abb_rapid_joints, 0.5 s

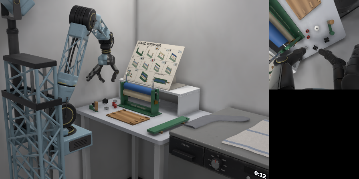R joints 13 15 44 104 -11 62 -108, 601 243 192, 5 3 -100, -80 60 -2, 41, tips 0 -39 176, 30 125 157, 0 25 178, -30 125 157. Torso joints 289. Camera -938 -1503 754, 69 67 -26, 70 -72 0
MoveAbsJ [12.9,15.1,43.5,104.1,-11.4,61.9,-108.4], vmax, fine, tool0;
g_MoveTo 40.9;
Set_thumb [0.0,-39.4,176.3];
Set_index [30.3,125.0,156.7];
Set_middle [0.0,24.8,178.1];
Set_ring [-30.3,124.8,156.9];
Set_torso [288.9];

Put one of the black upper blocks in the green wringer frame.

MoveAbsJ [11.2,28.0,49.3,100.0,-19.5,62.3,-136.9], vmax, fine, tool0;
g_MoveTo 21.1;
Set_thumb [0.0,-28.2,176.3];
Set_index [30.3,124.0,156.7];
Set_middle [0.0,21.6,178.1];
Set_ring [-30.3,123.8,156.9];
